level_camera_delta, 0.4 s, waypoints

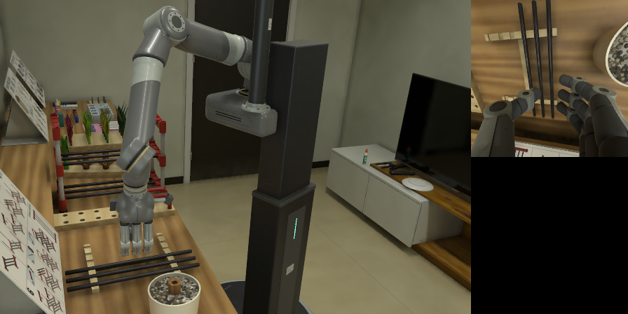R -241 695 1077, -7 99 16, 30 17 -94, 32, tips 0 -29 176, 30 26 178, 0 27 178, -30 26 178. Base. Camera 846, 2 36 93, 100 -6 0

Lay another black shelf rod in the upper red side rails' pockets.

R494577503501489499499t500500500i500500500m500500500r500500500 B500500500
